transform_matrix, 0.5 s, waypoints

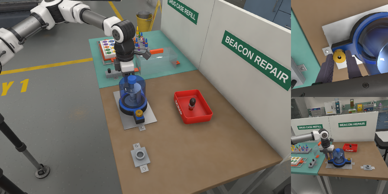R 713 -151 840, 1 0 -100, -26 -97 0, 25. Camera 481 -725 1322, 36 64 -68, 88 -48 1
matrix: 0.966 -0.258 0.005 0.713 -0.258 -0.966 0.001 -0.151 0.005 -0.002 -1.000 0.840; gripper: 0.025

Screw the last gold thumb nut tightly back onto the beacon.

matrix: 0.271 -0.962 0.006 0.713 -0.962 -0.271 0.002 -0.151 0.000 -0.006 -1.000 0.840; gripper: 0.015
